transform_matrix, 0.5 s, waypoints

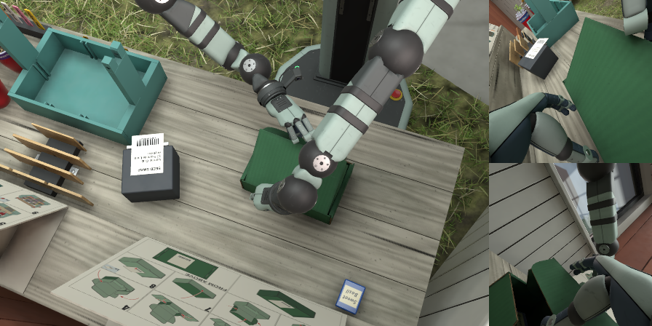R 473 27 130, 49 58 -65, 41 50 76, 81, tips 13 -6 103, 20 89 104, 5 90 106, -8 33 57. L 596 8 77, -16 25 -95, -9 96 27, 66, tips 13 2 105, 23 -73 106, 6 -80 105, -8 -33 55. Base. Camera 880 149 1111, -30 -22 -93, -36 93 -10
right matrix: -0.769 0.408 0.493 0.473 0.640 0.502 0.582 0.027 -0.009 0.763 -0.647 0.130; gripper: 0.081; thumb: 0.013 -0.006 0.103; index: 0.020 0.089 0.104; middle: 0.005 0.090 0.106; ring: -0.008 0.033 0.057
left matrix: -0.983 -0.090 -0.160 0.596 -0.128 0.960 0.250 0.008 0.131 0.267 -0.955 0.077; gripper: 0.066; thumb: 0.013 0.002 0.105; index: 0.023 -0.073 0.106; middle: 0.006 -0.080 0.105; ring: -0.008 -0.033 0.055
base: 0.000 0.000 0.000

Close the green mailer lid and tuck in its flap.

right matrix: -0.771 0.410 0.488 0.475 0.637 0.499 0.587 0.026 -0.003 0.763 -0.646 0.128; gripper: 0.078; thumb: 0.011 -0.005 0.103; index: 0.018 0.083 0.106; middle: 0.003 0.084 0.106; ring: -0.009 0.034 0.057
left matrix: -0.983 -0.079 -0.163 0.592 -0.119 0.961 0.251 0.010 0.137 0.266 -0.954 0.077; gripper: 0.069; index: 0.025 -0.079 0.106
base: -0.001 0.000 0.000
